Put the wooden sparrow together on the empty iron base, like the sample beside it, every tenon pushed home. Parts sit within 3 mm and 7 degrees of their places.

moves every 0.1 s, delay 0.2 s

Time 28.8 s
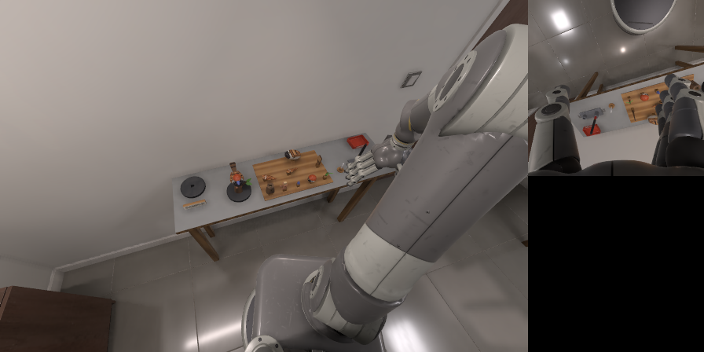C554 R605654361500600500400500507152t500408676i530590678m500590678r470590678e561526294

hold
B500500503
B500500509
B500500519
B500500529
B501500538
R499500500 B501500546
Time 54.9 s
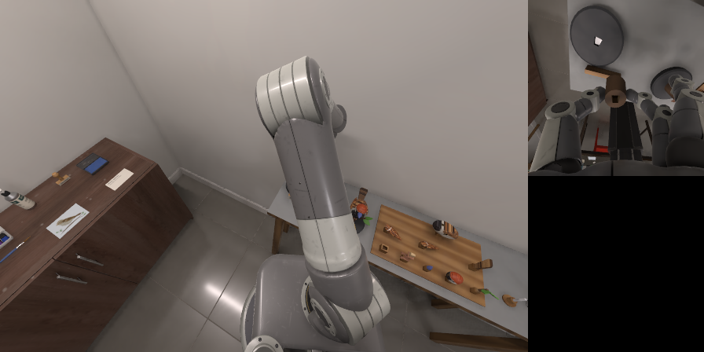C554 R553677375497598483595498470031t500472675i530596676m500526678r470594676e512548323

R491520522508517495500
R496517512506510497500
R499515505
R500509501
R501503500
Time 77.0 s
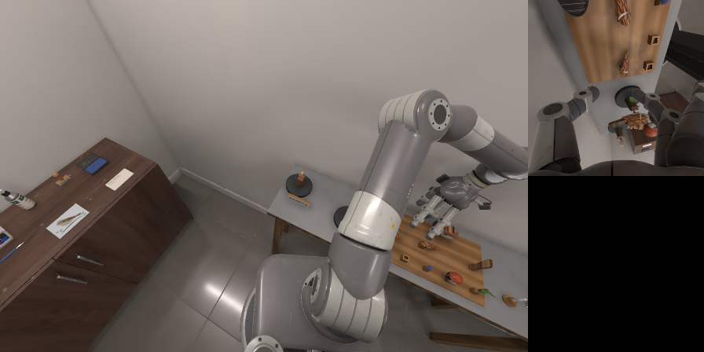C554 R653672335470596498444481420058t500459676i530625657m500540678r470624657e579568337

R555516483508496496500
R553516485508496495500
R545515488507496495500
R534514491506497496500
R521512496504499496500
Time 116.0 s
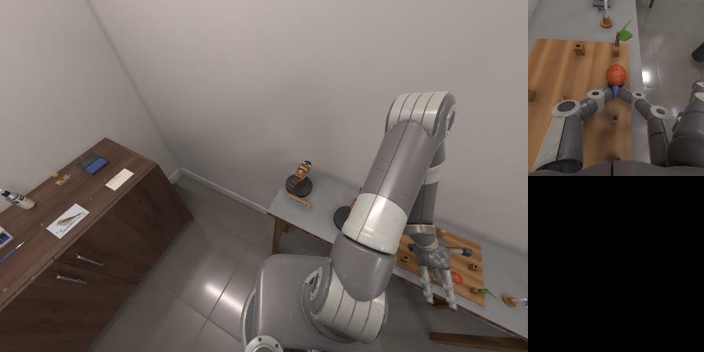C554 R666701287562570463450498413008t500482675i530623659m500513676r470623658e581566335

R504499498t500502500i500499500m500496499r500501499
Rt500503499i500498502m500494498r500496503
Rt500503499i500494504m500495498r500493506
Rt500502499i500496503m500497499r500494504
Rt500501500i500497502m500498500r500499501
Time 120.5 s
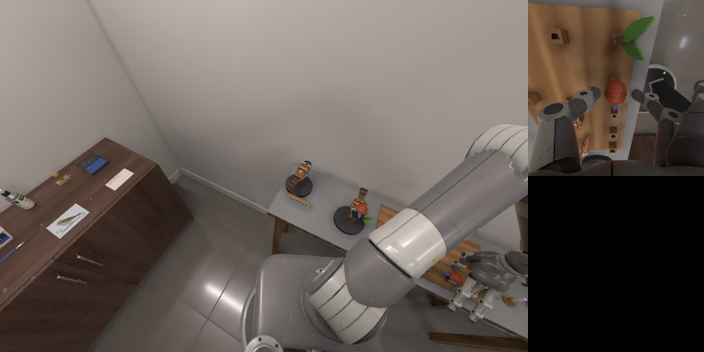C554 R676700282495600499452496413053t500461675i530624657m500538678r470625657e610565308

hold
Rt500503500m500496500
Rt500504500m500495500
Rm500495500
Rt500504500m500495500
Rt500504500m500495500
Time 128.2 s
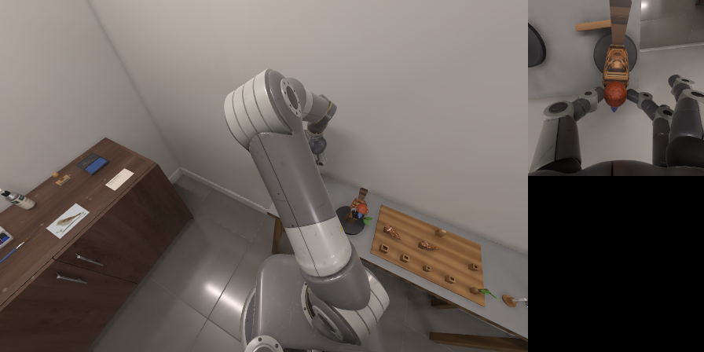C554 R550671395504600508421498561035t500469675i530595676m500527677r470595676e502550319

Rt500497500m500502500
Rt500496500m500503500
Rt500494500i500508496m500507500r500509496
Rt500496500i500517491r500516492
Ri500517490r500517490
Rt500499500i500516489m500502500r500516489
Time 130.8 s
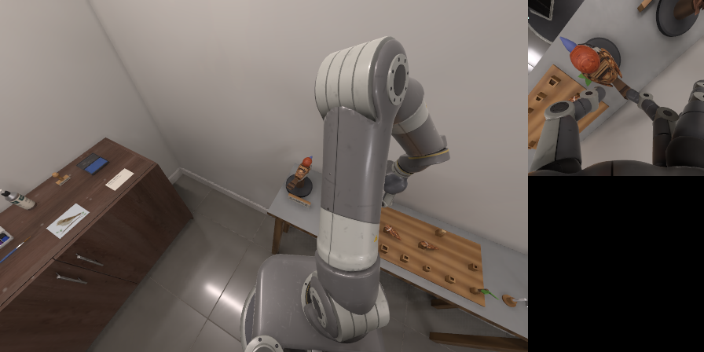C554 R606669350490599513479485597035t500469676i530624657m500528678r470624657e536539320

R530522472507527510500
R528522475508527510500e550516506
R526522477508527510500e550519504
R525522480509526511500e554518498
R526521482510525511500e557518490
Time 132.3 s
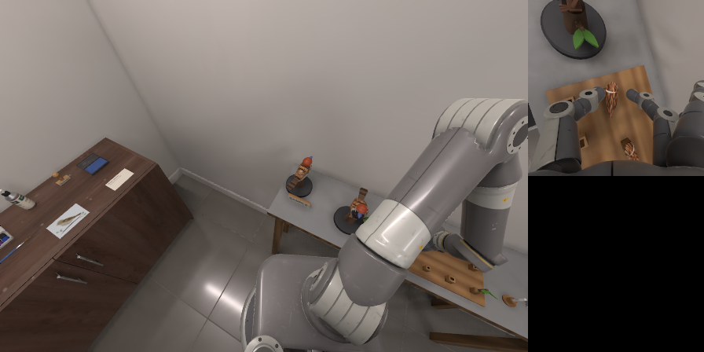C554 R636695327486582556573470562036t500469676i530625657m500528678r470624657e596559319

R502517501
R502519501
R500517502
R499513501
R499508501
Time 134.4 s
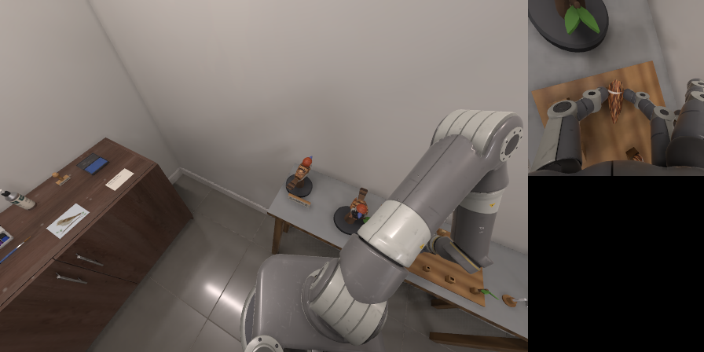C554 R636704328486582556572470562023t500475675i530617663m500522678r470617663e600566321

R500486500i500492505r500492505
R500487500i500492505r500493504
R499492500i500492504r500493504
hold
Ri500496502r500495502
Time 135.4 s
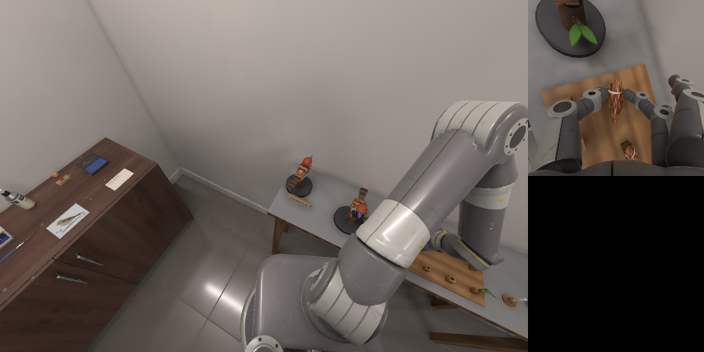C554 R636697328486582556572470562023t500475675i530595676m500521678r470597675e597561320

R488484504492481491500
R485481506489475489500
R484479508488470488500e448487519
R483478510488468488500e445490517
R482477512488468489500e444490513
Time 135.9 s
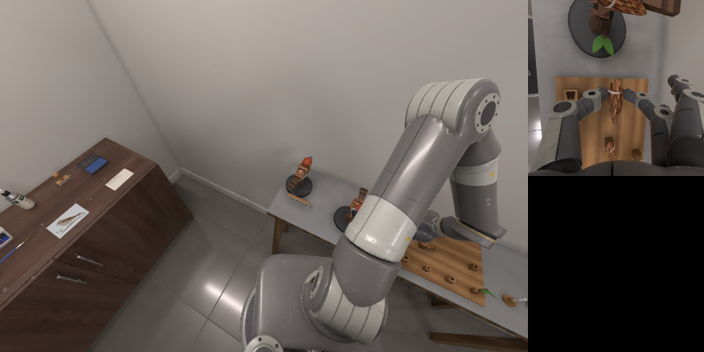C554 R630689329483591538542472586023t500475675i530594676m500521678r470594676e582554325

R482477513487468490500
R482477515487468490500
R481478516487469491500
R481479516487469492500
R480480517486468494500
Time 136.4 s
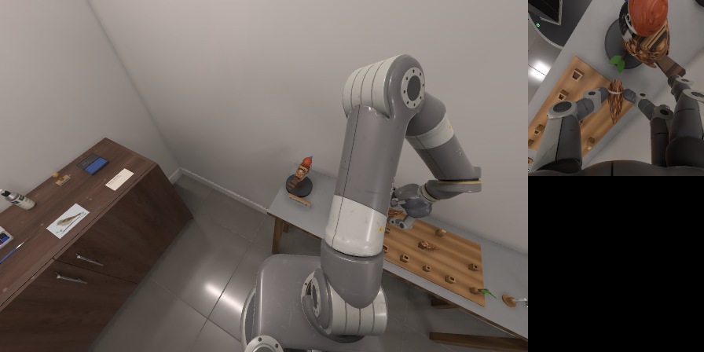C554 R621677335488599507480491597023t500475675i530594676m500521678r470594676e552549331

R479482518485469495500
R478483519484470495500
R477484519484470496500
R475485520483470497500
R474486521482472498500
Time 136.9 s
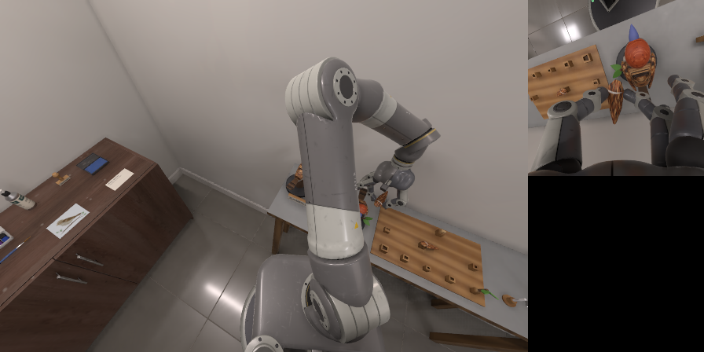C554 R611667343502598481433516573023t500475675i530594676m500521678r470594676e527551332

R472487521482473498500
R470489520481474499500
R468490520480475500500
R468492521480476500500
R468493521479477500500
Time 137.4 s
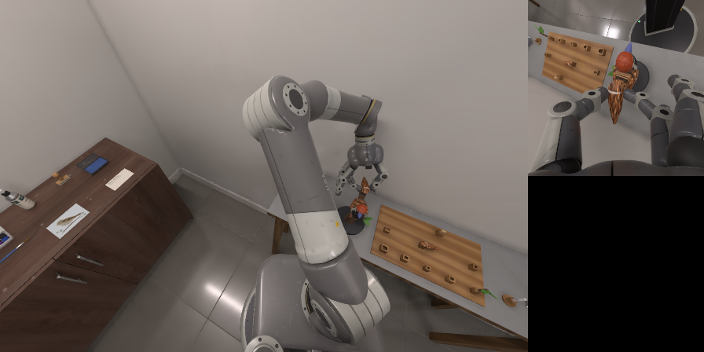C554 R595658355525585454408535514023t500475675i530594676m500521678r470594676e508558331

R467494521478478500500
R465495521478479500500
R465496521478479500500
R466498521477480500500
R465499521477481500500e488524505
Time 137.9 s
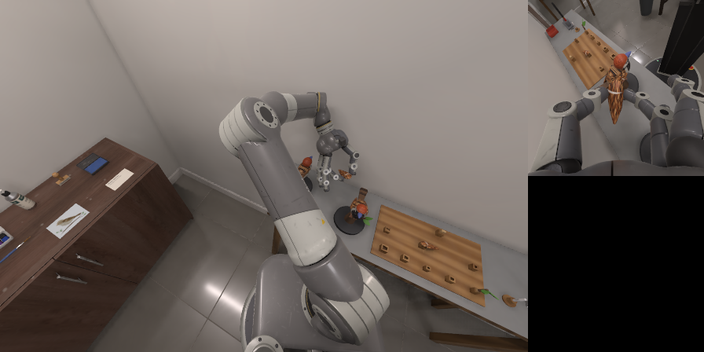C554 R577654366549564440413530461023t500475675i530594676m500521678r470594676e495569331

R466501521476482500500
R466502521476482499500
R466504522475482499500
R466506522475483499500
R467509522475483499500
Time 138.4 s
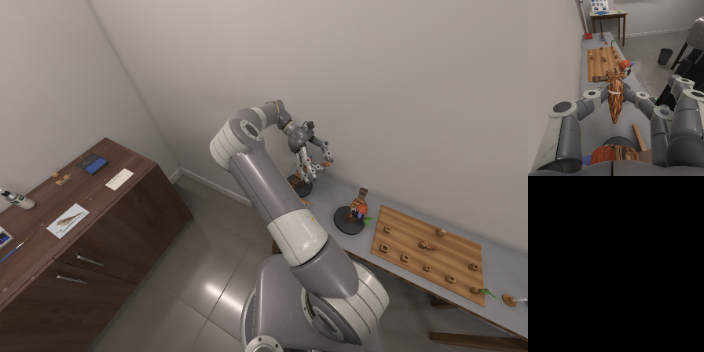C554 R559653378572536440435503424023t500475675i530594676m500521678r470594676e487583333

R468511523474483499500
R470515524473484499500
R472519523472484500500
R476525520469486503500e492546498
R479529517466488505500
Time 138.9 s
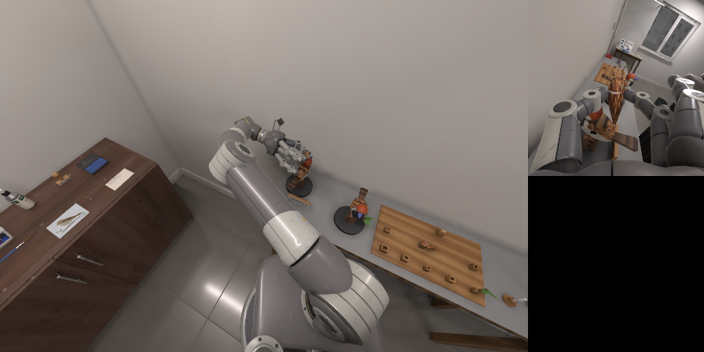C554 R541658391589508455461462416023t500475675i530594676m500521678r470594676e482603335

R484533512465490507500e492548493
R489533508465493508500e492546488
R493529502470495508500e495533492
R498523499477498507500
R504515496486499504500e497508495
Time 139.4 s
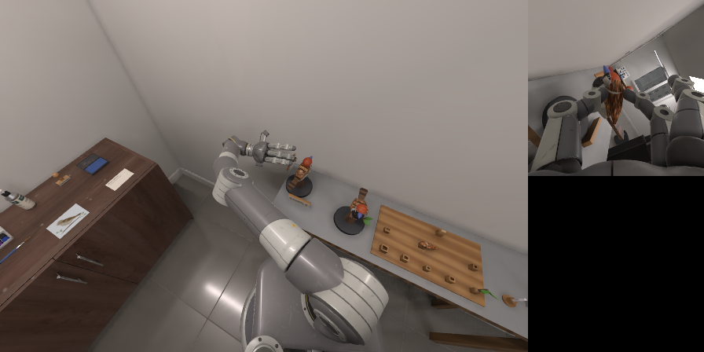C554 R532673399596496472482415451023t500475675i530594676m500521678r470594676e479627333

R508510494e493507491
R505505495
R502501498500500501500
hold
hold
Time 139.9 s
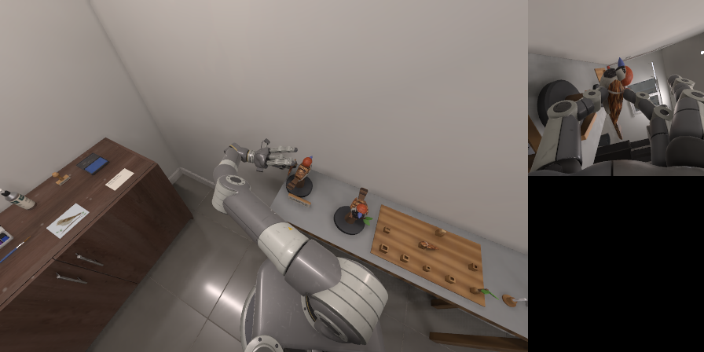C554 R533679397596496474487407467023t500475675i530594676m500521678r470594676e477633330

R501502498
R503503496500499499500
R504503496
R504502497
R503502497
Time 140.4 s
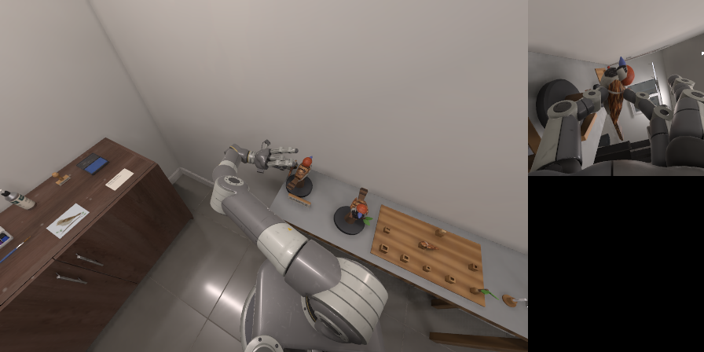C554 R534680396597497474488406467023t500475675i530594676m500521678r470594676e476633329

R503502497
R503501497501500501500
R504501497501500502500e495499495
R504501497502500503500e493500493
R503501497502500504500e493498494
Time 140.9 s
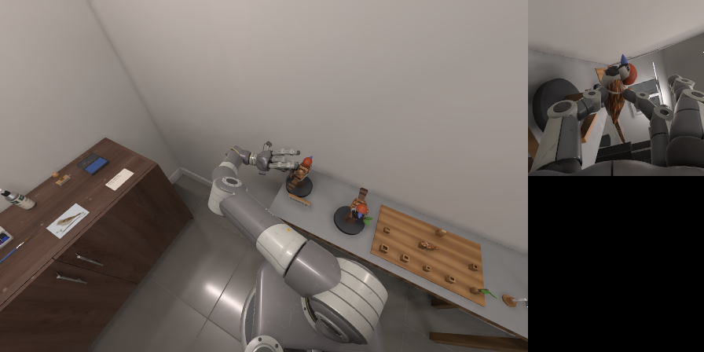C554 R536681395597497474488407466023t500475675i530594676m500521678r470594676e475632328

hold
hold
R501501500
hold
Rt500505499m500491498
Rt500502499m500497499
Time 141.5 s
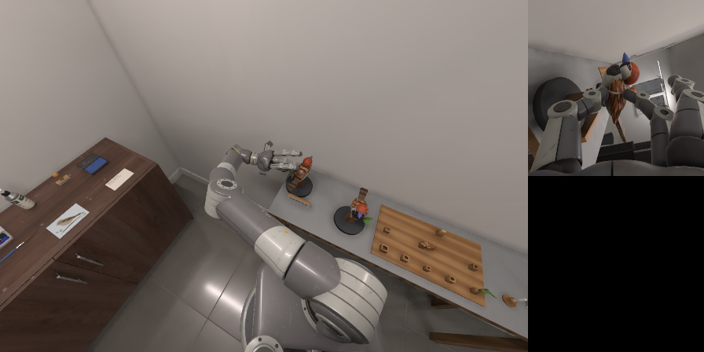C554 R537682394597501474492407464023t500475675i530594676m500522678r470594676e472632326

Rt500499500m500501500
Rt500497500m500502500
Rt500496500m500503500
Rt500495500m500504500
Ri500514493m500504500r500513493
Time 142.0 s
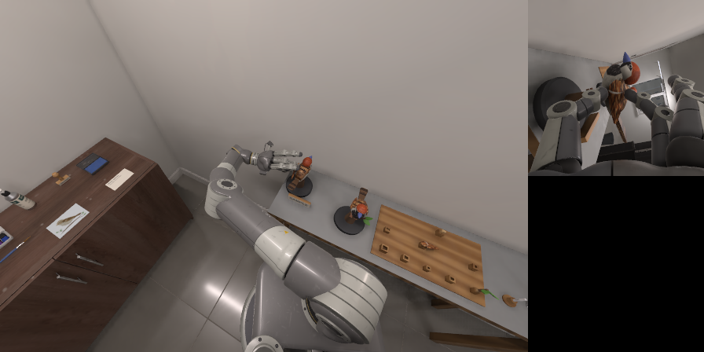C554 R537682394597502474492407464028t500473675i530594676m500524678r470594676e472632326

Ri500520489m500503500r500522488
Rt500498500i500522486m500502500
Ri500516489r500513492
R499500500i500511492r500511492
R492500502i500506495r500508493
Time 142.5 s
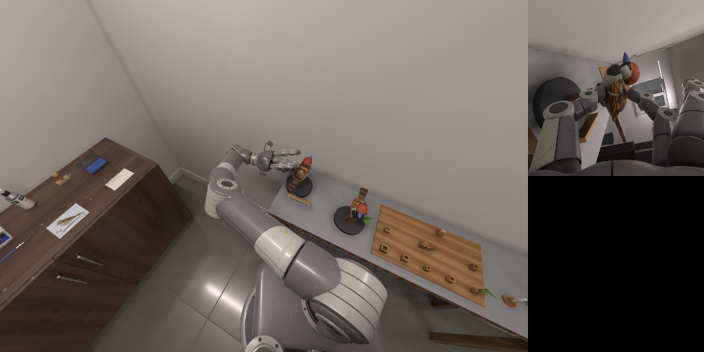C554 R537682394597502474492407464037t500469676i530616664m500529678r470614665e472632326

R484499504i500503497m500499499r500505495
R479499505500501501500t500501500m500499500r500502498
R479498503501502504500i500504497r500503497
R485497497501505510500i500504496r500503497
R491494491500509516500i500502498r500505496
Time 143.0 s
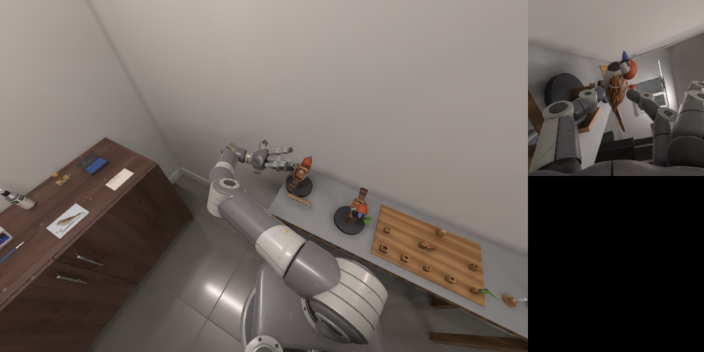C554 R531682395597502474493407464037t500468676i530622660m500529678r470620661e473633327

R497492486500513520500r500503497
R500491484500514523500
R502490483501514525500r500505496
R504488482501514525500r500505496
R508486482502513524500
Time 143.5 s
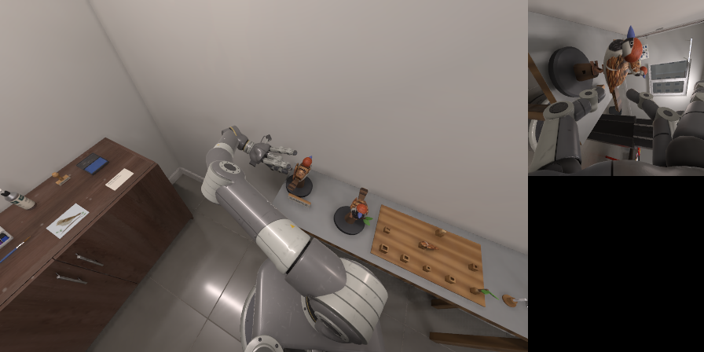C554 R526679388583535457518409462036t500469676i530625657m500528678r470619662e474615329

R512485483503513523500r500503497
R516485483504513522500
R520485483505513520500
R525485484507513518500
R529485484508513516500
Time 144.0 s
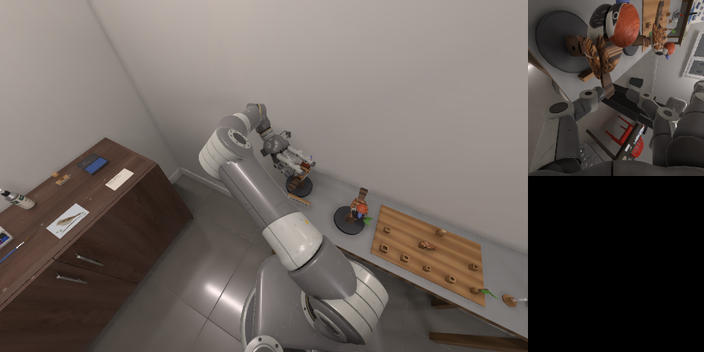C554 R531672379548567444544426449036t500469676i530625657m500528678r470624657e481587330

R533486484508514514500
R536488485509514512500
R538489486509515511500
R540490485509515510500
R542491485509515509500
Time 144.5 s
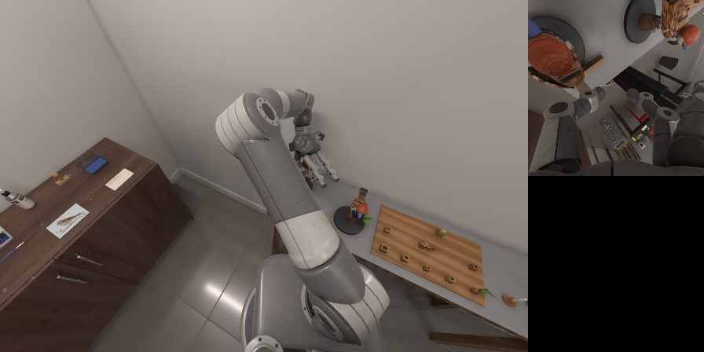C554 R547666370513585449546449427036t500469676i530625657m500528678r470625657e494565328

R543492485508515508500
R544494485508514508500
R546495485508514507500
R546496484508515507500
R547498483507515507500e540495507
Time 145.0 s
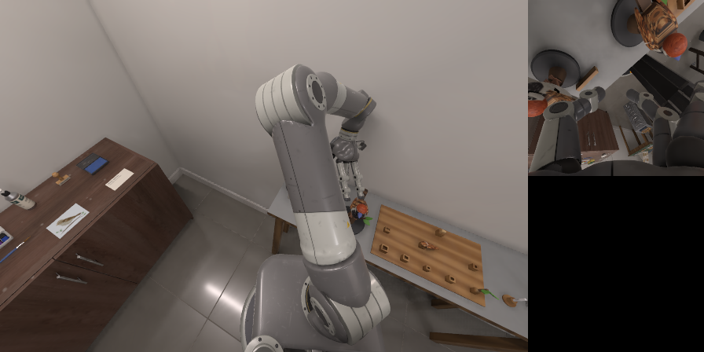C554 R570662362485592464529469410036t500469676i530625657m500528678r470625657e514552329

R548500483506515507500e543500509
R548502483505514508500e548503509
R547504482504514508500e552506509
R547506481504513509500e555509507
R547509479503512509500
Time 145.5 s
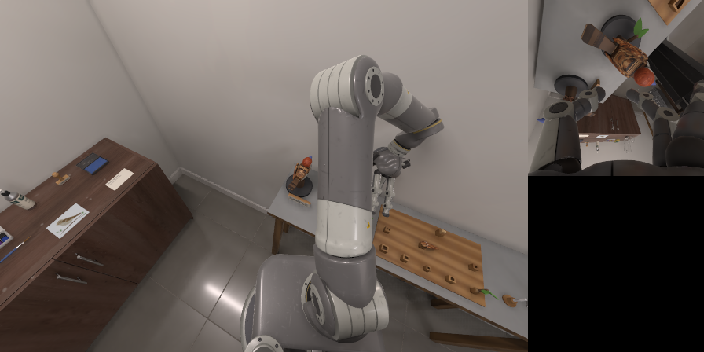C554 R596661353464591482506483402036t500469676i530625657m500528678r470625657e538550333

R546511478502512510500
R545512478502511511500
R545514477502510511500
R544516477501509511500
R543517477500509512500
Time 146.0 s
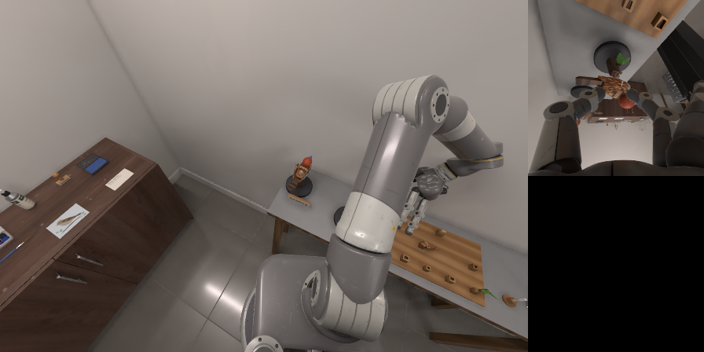C554 R621667342444583496487486402036t500469676i530625657m500528678r470625657e571559334

R543518476500509512500
R543519475499508511500
R543521474498506511500
R542523475498505510500
R537523477498504508500
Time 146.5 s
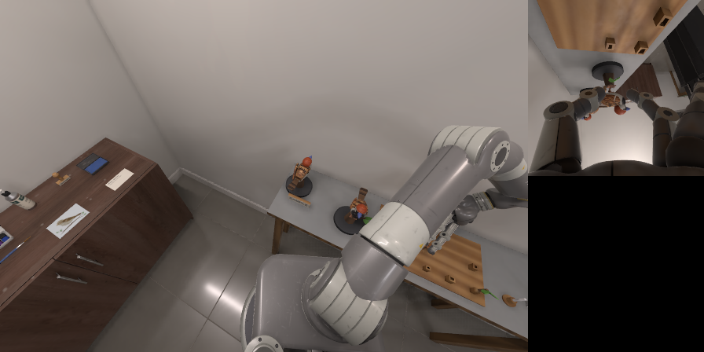C554 R645676329427568505476480405036t500469676i530625657m500528678r470625657e607577322

R532521480497502505500
R528520482496501503500
R526521484495500501500
R521521487495499500500
R512518493497499499500
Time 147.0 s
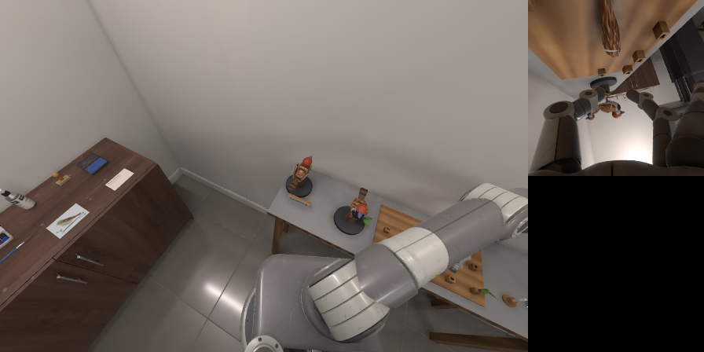C554 R664688316419559504475471408036t500469676i530625657m500528678r470625657e630603301

R504513499
R500506501499500499500
R500502501
hold
hold
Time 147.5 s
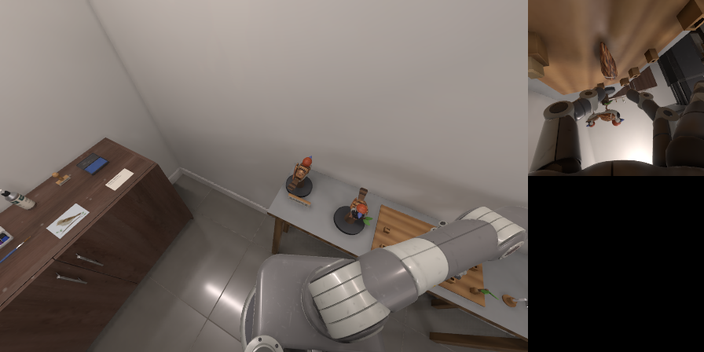C554 R668695313420560500475467409036t500469676i530625657m500528678r470625657e634617293

R501508500
R502517500
R501520500
R500518500
R500513500
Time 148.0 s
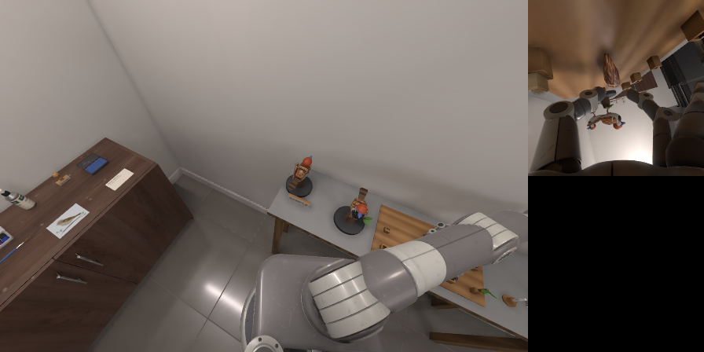C554 R669699313420560500475467409036t500469676i530625657m500528678r470625657e634622292

R500508500
R501504500
hold
hold
Rt500503500m500496500
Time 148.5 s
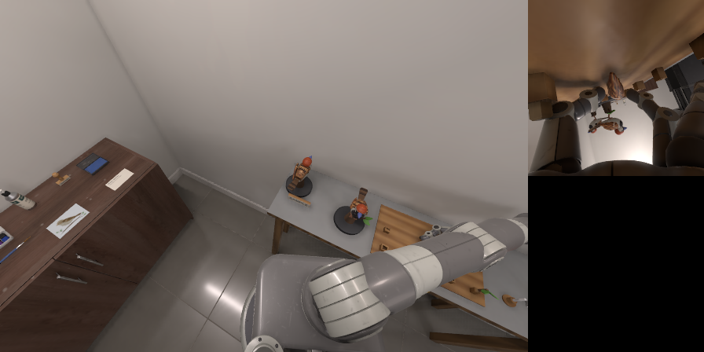C554 R669705313420560500475467409036t500469676i530625657m500528678r470625657e634631289

Rt500504500m500495500
Rt500504500m500495500
Rt500504501m500495500
Rt500504501m500499500
Rt500505500
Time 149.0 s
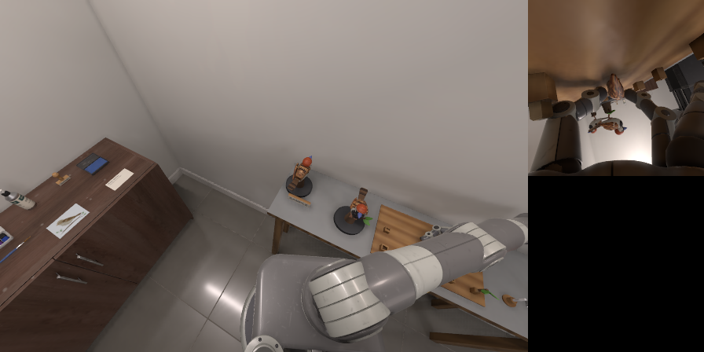C554 R669705313420560500475467409029t500472675i530625657m500525678r470625657e634631289

Rt500502499i500499501m500494498r500499501
Rt500504498i500495505m500489496r500494505
Rt500506497i500493506m500485495r500493506
R499497501i500493506m500487496r500492506
R500494501i500492506m500487496r500492506
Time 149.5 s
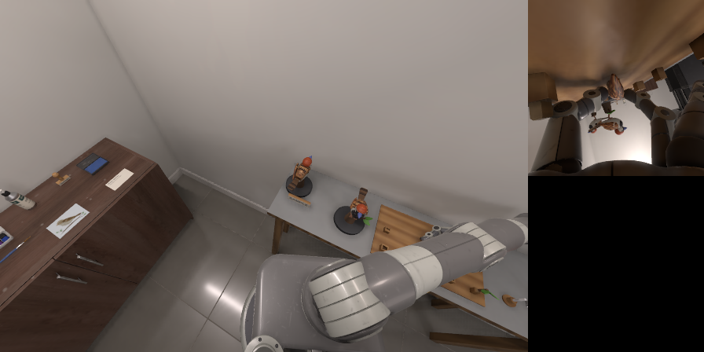C554 R669705313420560500475467409025t500475676i530623658m500523678r470623658e634631289

R500491500t500507498i500492506r500492506
R500489500i500492506r500492505
R500486501t500503499i500492505m500497499r500492505
R499487500t500501501i500496503m500500501r500492505
R500491499t500501501m500499501r500492505
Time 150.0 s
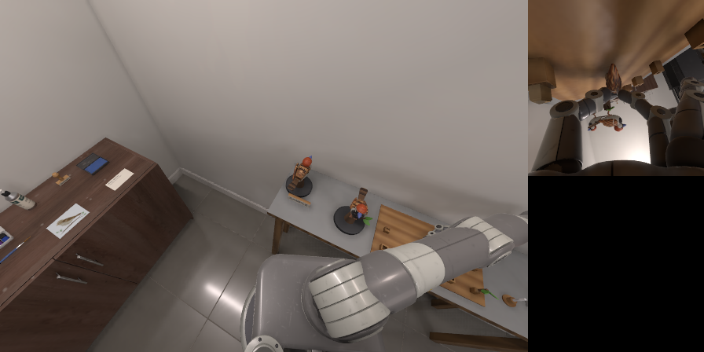C554 R669701314420560500475467409008t500480674i530610669m500512675r470609668e634626291

Rt500499502i500518486m500503503r500519486
Rt500502501m500500502
R499500500t500503501i500513489m500499502
Rt500504500m500496500r500506495
Rt500504500m500495500
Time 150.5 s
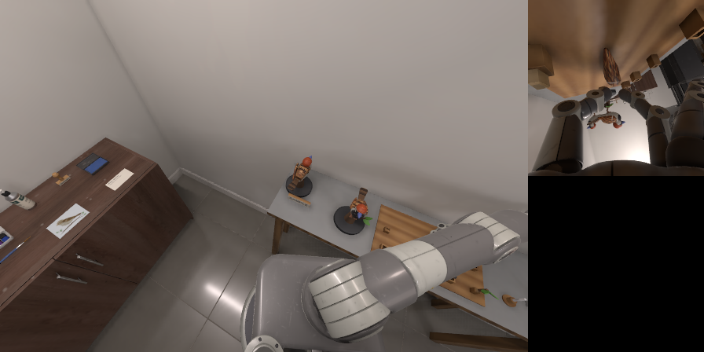C554 R669698313420560500475467409009t500481675i530622659m500514678r470621660e634621292

Rt500505500m500495500
Rt500499500i500504496m500503500
Rt500489500m500514500
Rt500483500m500519500
Ri500503497
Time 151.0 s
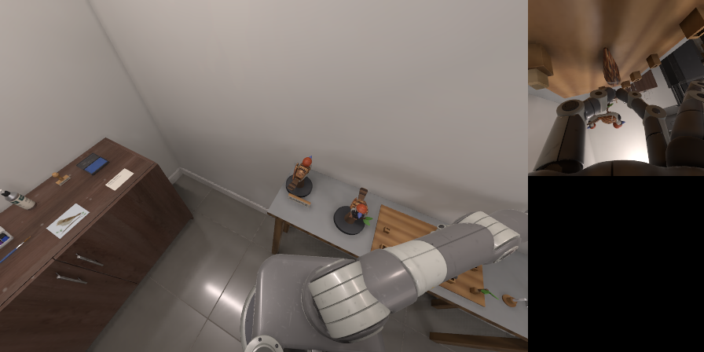C554 R669698313420560500475467409003t500485676i530622660m500511678r470625657e634621292

Rt500492500
hold
hold
R501505499504500499500i500503497
R502511498510499499500
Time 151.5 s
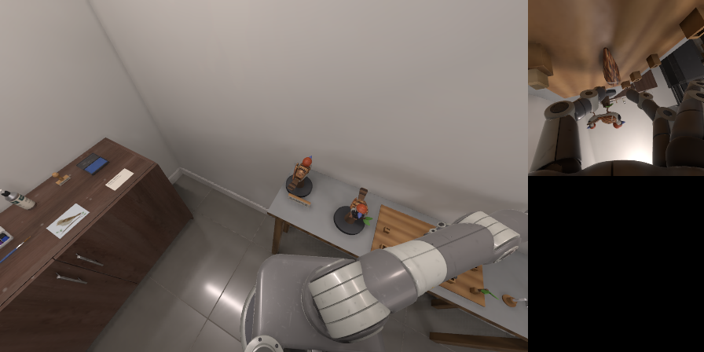C554 R669698313420560500475467409035t500470676i530621661m500528678r470625657e634621292

R502514498509499499500
R500514499i500503497
R498511500501500500500
R498507500i500503497
R499503499i500503497
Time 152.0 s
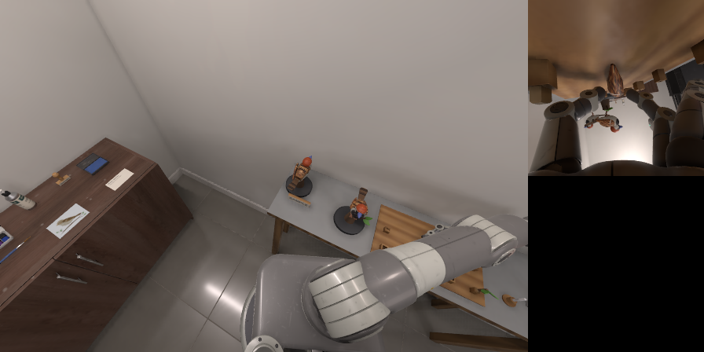C554 R669704313421561506476478406035t500470676i530619662m500528678r470625657e634624291

R500501499i500503497
Ri500503497
Rt500505500i500508493m500495500
hold
Rt500505500m500495500
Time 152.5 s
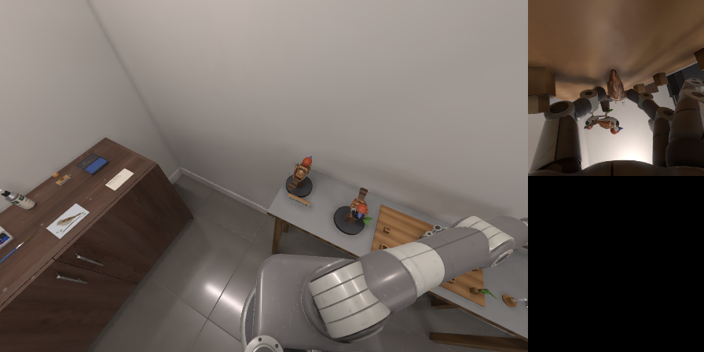C554 R669705313421561506476478405035t500470676i530616664m500528678r470625657e634625291

Rt500505500m500495500
Rt500501500m500498499
Rt500504498i500501499m500492497r500497503
Rt500507497i500497502m500487495r500493506
Rt500509497i500493505m500485495r500493506
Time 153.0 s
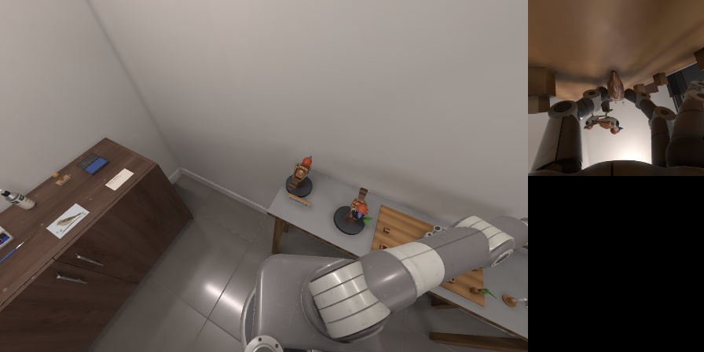C554 R669705313421561506476478405027t500474676i530622660m500524678r470625657e634625291

Rt500509497i500493505r500492506
R500497500i500496503r500492506
R500495500i500499501r500492506
R500491500r500492505
R500488500i500501499r500492505
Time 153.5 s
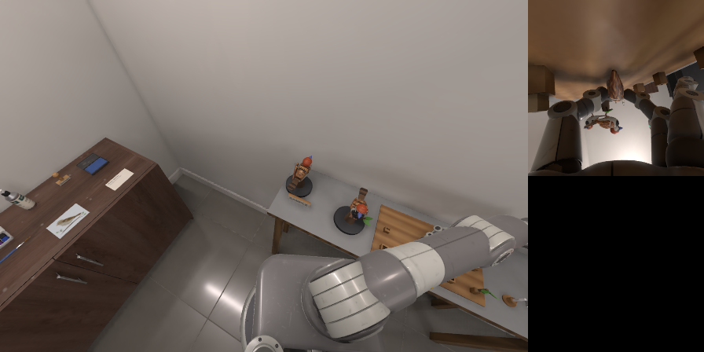C554 R669705313421561506476478405024t500475675i530608671m500522677r470613666e634625291

R499486501r500492505
R499486500r500492504
R500492500i500497502
Ri500495503r500496502
Rr500495502
